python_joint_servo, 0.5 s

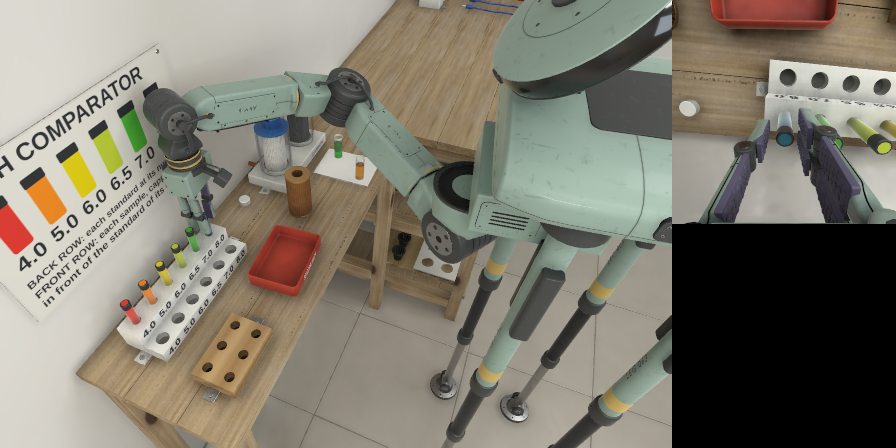R joints 40 108 -76 91 -71 103 -122, 732 79 106, 0 0 -100, 4 100 0, 30. Torso joints 582. Base. Camera 289 616 767, 19 -65 -73, -96 -27 -1
arm.servo_j([0.693, 1.888, -1.327, 1.591, -1.238, 1.795, -2.128])
arm.gripper.move(0.030)
torso.move(0.582)
base.move(0.000, 0.000, 0.000)

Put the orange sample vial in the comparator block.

arm.servo_j([0.762, 1.952, -1.230, 1.579, -1.165, 1.881, -2.155])
